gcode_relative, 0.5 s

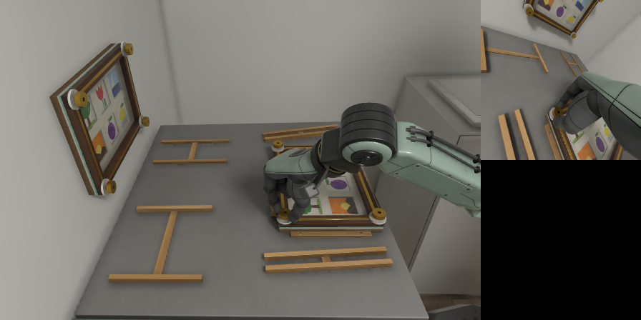R 506 392 834, 3 -1 -100, 100 -6 3, 8, tips 16 36 148, 23 73 150, 8 54 83, -14 50 74. Base. Camera 186 765 1306, 63 -52 -58, -66 -75 -4

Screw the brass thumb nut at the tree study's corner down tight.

G91 G1 X0.0 Y0.0 Z0.0 A0.0 B0.0 C0.0 S15.9
M100 (thumb) -6.8 -16.6 3.1
M100 (index) 1.5 16.1 3.1
